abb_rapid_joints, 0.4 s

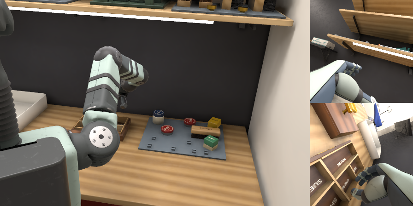R joints 128 20 -46 80 -65 -10 -59, 547 -429 885, 25 -17 -95, 65 76 4, 16, tips 13 25 104, 20 54 105, 5 53 105, -9 34 55. L joints 143 63 41 111 -17 -3 -4, 541 140 1187, 17 -97 -14, -91 -10 -41, 81, tips 13 10 103, 18 -89 104, 3 -89 105, -11 -90 102. Torso joints 628. Base. Camera -554 -12 1496, 78 -46 -43, -49 -87 4
T_ROB_R: MoveAbsJ [128.1,20.0,-46.1,80.4,-65.2,-9.7,-58.8], vmax, fine, tool0;
T_ROB_R: g_MoveTo 15.8;
T_ROB_R: Set_thumb [12.8,25.1,104.3];
T_ROB_R: Set_index [19.8,53.6,105.2];
T_ROB_R: Set_middle [5.4,53.4,104.7];
T_ROB_R: Set_ring [-8.5,33.6,55.2];
T_ROB_L: MoveAbsJ [142.7,62.5,41.3,111.1,-17.1,-3.1,-3.9], vmax, fine, tool0;
T_ROB_L: g_MoveTo 80.6;
T_ROB_L: Set_thumb [12.6,10.3,103.3];
T_ROB_L: Set_index [17.8,-89.0,104.3];
T_ROB_L: Set_middle [3.3,-89.5,105.3];
T_ROB_L: Set_ring [-10.6,-90.1,102.1];
Set_torso [628.0];
Set_base [0.0,0.0,0.0];

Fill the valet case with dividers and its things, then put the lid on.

T_ROB_R: g_MoveTo 16.1;
T_ROB_R: Set_thumb [12.9,25.2,104.4];
T_ROB_R: Set_index [19.4,54.5,105.4];
T_ROB_R: Set_middle [5.4,53.2,104.7];
T_ROB_R: Set_ring [-8.6,33.7,54.7];
Set_base [-10.4,-13.1,0.6];
